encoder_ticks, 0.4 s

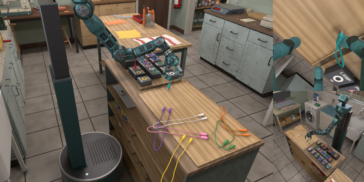R joints 20 29 84 -36 -74 -123, 578 -255 1002, 24 -15 -96, -23 95 -20, 75, tips 0 -45 152, 40 23 152, -40 23 152. Torso joints 783. Base. Camera -180 -1329 1717, 34 77 -54, 92 -40 1
2275,2381,3004,1639,1209,648,75,0,-45,152,40,23,152,-40,23,152,783,0,0,2048

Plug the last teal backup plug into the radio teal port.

2252,2434,2830,1598,1299,747,85,0,-51,152,45,26,153,-43,25,153,783,0,0,2048
